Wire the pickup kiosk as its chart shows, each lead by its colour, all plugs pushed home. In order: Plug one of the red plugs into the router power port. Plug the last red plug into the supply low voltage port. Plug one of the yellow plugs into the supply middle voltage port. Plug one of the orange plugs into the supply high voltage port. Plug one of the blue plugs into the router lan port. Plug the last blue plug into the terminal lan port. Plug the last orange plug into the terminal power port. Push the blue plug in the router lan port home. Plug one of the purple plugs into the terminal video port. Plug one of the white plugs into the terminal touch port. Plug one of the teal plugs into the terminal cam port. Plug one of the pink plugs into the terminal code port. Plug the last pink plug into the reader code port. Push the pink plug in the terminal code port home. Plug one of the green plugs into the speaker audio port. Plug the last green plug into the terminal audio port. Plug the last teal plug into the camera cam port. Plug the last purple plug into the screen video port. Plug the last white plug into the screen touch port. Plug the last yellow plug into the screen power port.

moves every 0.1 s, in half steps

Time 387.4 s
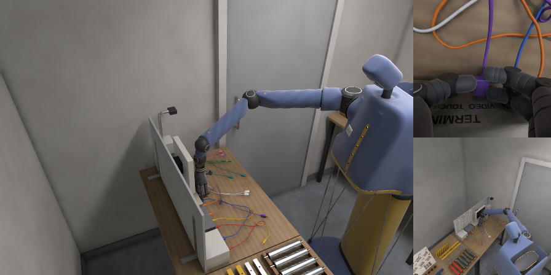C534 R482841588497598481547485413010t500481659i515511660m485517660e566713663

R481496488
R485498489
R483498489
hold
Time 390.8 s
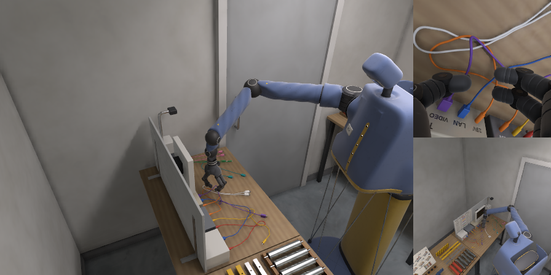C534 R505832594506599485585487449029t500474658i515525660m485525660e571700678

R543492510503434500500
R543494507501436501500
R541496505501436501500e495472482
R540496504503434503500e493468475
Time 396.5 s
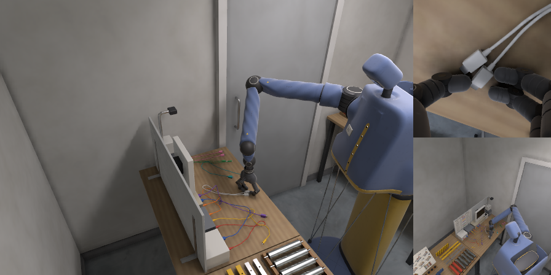C534 R559850603501600502427500569027t500473658i515525659m485519660e575699687

Rm500495500
Rm500495500
Rm500495500
Rm500495500
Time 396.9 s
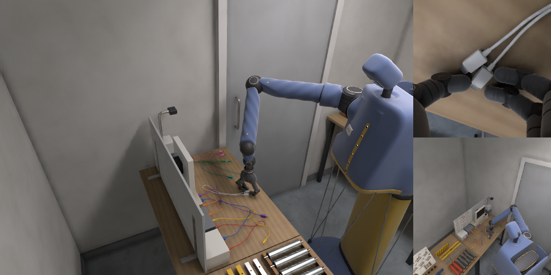C534 R559850603502600502427500569024t500473658i515525659m485514660e575699687

Rm500495500
Rm500495500
Rt500502500m500500499
Rt500505499i500498500m500499499
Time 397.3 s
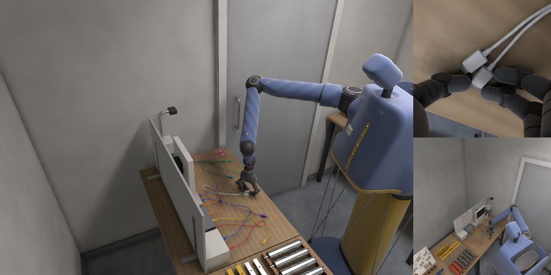C534 R559850602502600502427500569021t500474658i515525659m485509659e575699687

Rt500508498i500495499m500497498
Rt500508497i500494498m500495497
Rm500496498
Rt500506497i500493498m500496498
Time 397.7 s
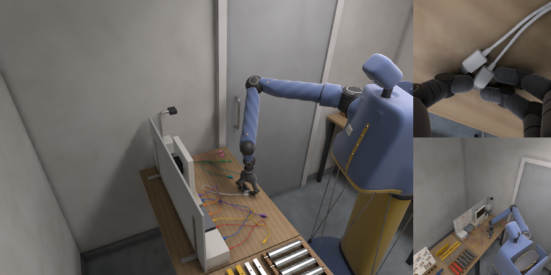C534 R559850603502600502427500569017t500477657i515525659m485508658e575699687

Rt500506498m500496499
Ri500492499
hold
hold
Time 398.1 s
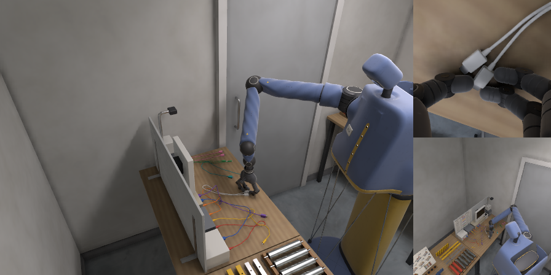C534 R559850603501600502427500569016t500477658i515525659m485508659e575699687

R501492501
R499484510
R490480526t500505498i500494497m500497498
R485484540t500504499i500495498m500498499
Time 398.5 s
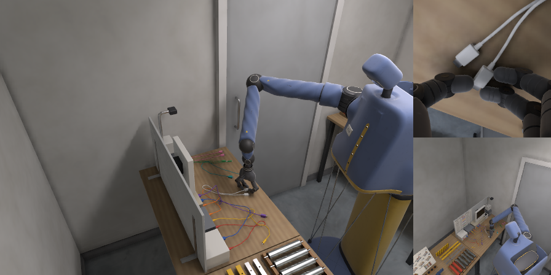C534 R557848605502600502427500568016t500477658i515524660m485508659e576697689

R483494545
R485504540
R490510526t500505498
R498512509
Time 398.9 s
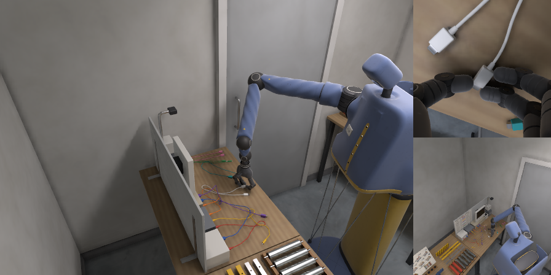C534 R554849614502600502427500568017t500477659i515524660m485508659e579697695

hold
R503500497
hold
hold
Rt500502499i500497499m500499500
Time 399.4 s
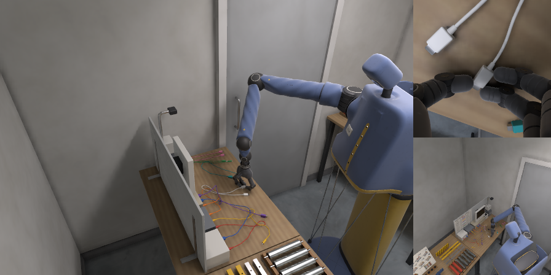C534 R554850614502600502427500568017t500477659i515524660m485508659e579698695

Rt500501500i500499500m500499500
Rt500498500i500501500m500502500
Rt500497500i500503500m500503500
Rt500496500i500504500m500504500
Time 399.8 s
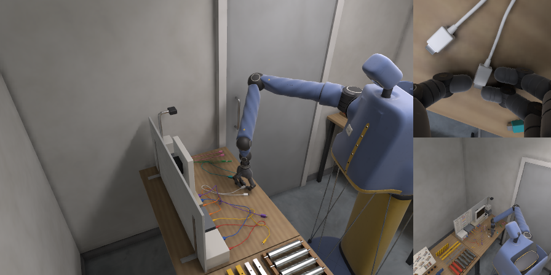C534 R554850614502600502427500568021t500474659i515526660m485510660e579698695

Rt500493500i500508500m500513500
Rt500497500i500507500m500517500
Ri500507500
Rt500501500
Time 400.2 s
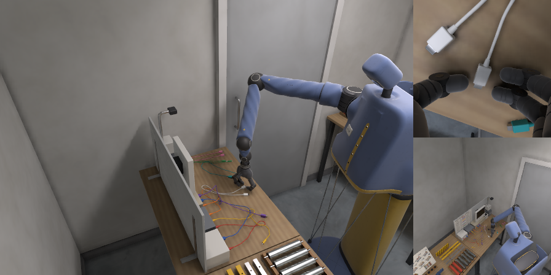C534 R554850614502600502427500568037t500470659i515534660m485526660e579698695

Ri500503500
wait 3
Ri500500501
R501486499
R501466499i500499501
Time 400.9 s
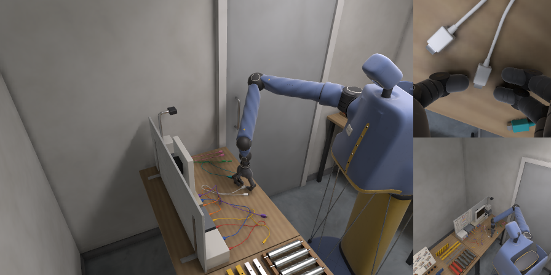C534 R554850614502600502427500568038t500471659i515535660m485527660e579697695

R498442493501496499500i500497500
R491424483505488494500i500495499e489448474
R486426479507486493500i500494499
R486446479507488493500i500495500
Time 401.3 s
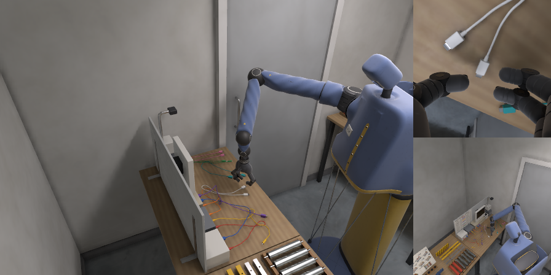C534 R553837612504600504423500564036t500471659i515532660m485527660e578688692

R492470488504492496500
R497488494
hold
hold
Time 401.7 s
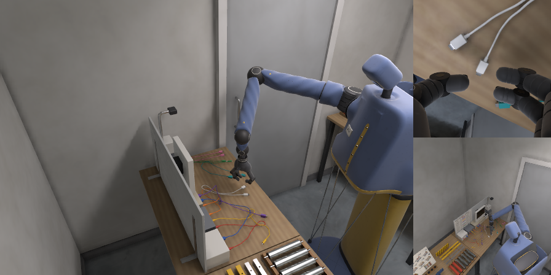C534 R551832610506600506421501561034t500471659i515528660m485527660e577685690

hold
R501508499503504503500t500504500i500495500m500495500
R499522499506510505500
R497538500510522507500t500504500
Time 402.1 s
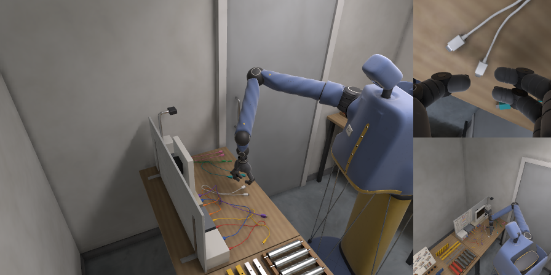C534 R551834610505600508422499562030t500473659i515526660m485525660e576687688

R497550500513530509500t500499500i500499500m500499500
R499554501513530509500t500502498i500498499m500498499
R499552501512524508500t500500499m500499500
R500538500507514507500t500503499i500497499m500497499
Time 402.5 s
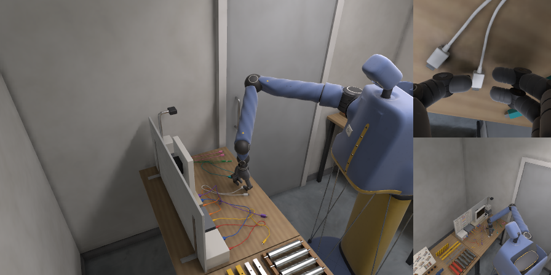C534 R550846611502599516438488577025t500475658i515522660m485522659e572695681

R503524497t500500501i500499500m500500501e497534494
R503510497t500501501i500501501m500501501e500522503
Re499514504
hold
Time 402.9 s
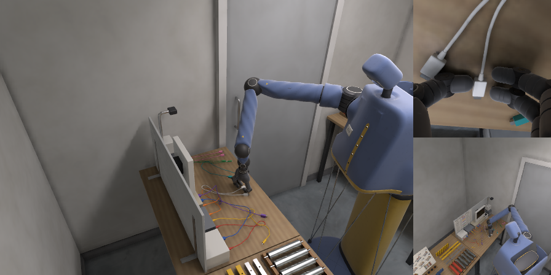C534 R550849611501598517440487579023t500477658i515522660m485522660e571699680

Rt500499501
Rt500503501i500496500m500496500
Rt500504501i500495500m500495500
Ri500495500m500495500
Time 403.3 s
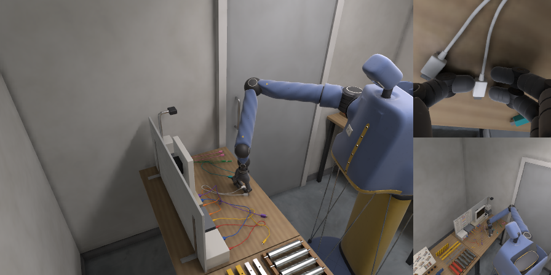C534 R550850611501598517440487579018t500479658i515519660m485519660e572699680

Rt500503501i500495500m500495500
R501498501i500495500m500495500
Rt500497501i500495500m500500499
Ri500495500m500501499
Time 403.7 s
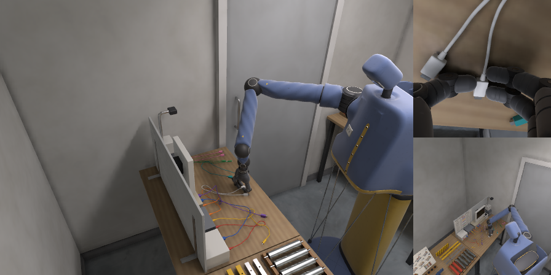C534 R550849611501598517440487579012t500481659i515514660m485516661e572699680

Ri500495500
Ri500495500
Ri500498500
Rt500507498i500495497m500495498
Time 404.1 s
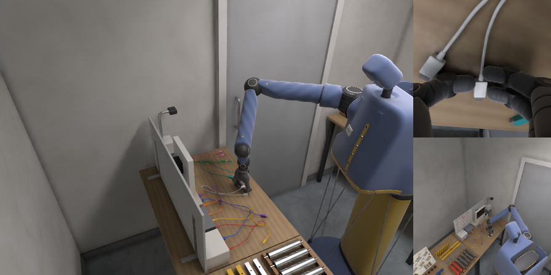C534 R549849611501598517440487579012t500479658i515510661m485517660e572699680

Rt500513494i500491494m500489495
Rt500518491i500487492m500486493
Ri500486492m500486493
Rt500517490m500486493
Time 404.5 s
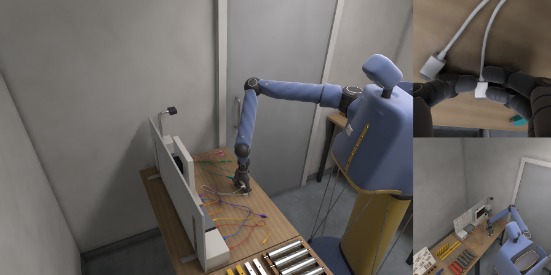C534 R550849611501598517440487579008t500482658i515509660m485516659e572699680

Rt500517490
Rm500485493
Ri500486492
R500484500
R500464500500502500500
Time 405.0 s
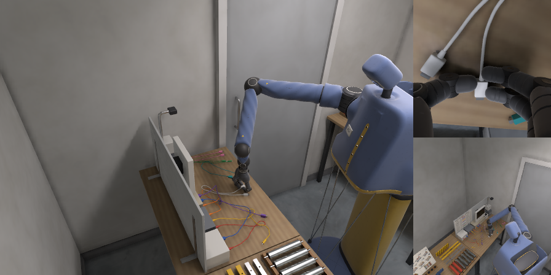C534 R549849611501598517440486578007t500482659i515508660m485515660e572699680

R497446497500520500500
R494438495501540501500
R486440495501554501500
R479448494500560500500
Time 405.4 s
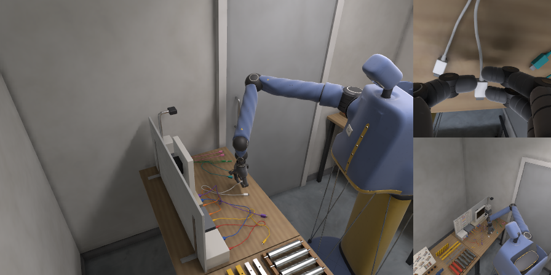C534 R547836611505599516467486593007t500482659i515508660m485515660e573694683

R472458496500562500500
R469466496500564500500e501502501
R464474494500564500500e500502500
R462480495501564501500e495486487
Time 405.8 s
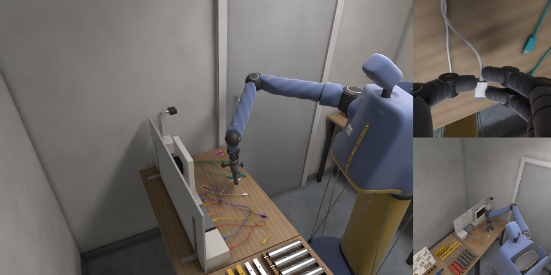C534 R541830610511599513507487599007t500482659i515508660m485515660e574693685

R463488496501564501500e495488487
R463490493500564500500e497506492
R463494496500564500500
R463496496500564503500
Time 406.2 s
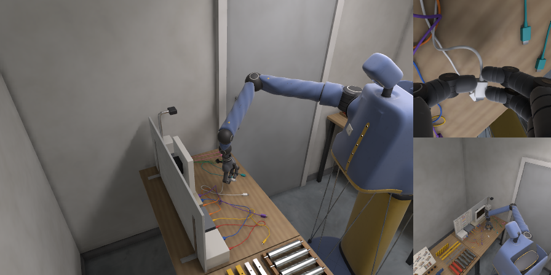C534 R531828609517598506557486581007t500482659i515508660m485515660e573692683

R463498496500564503500
R463498496500564503500
R464498494500564500500
R466496493500564500500
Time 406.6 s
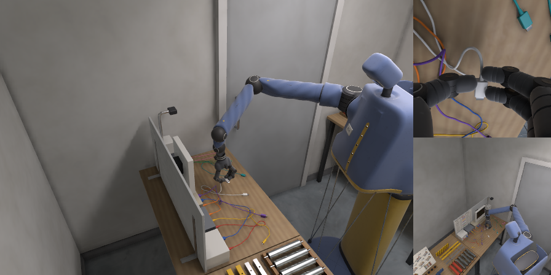C534 R523828608517598498588486544007t500482659i515508660m485515660e574698685

R467498494501564501500
R466498496500566503500e506520511
R463496496500566503500e503522508
R464496494499564501500e503528508
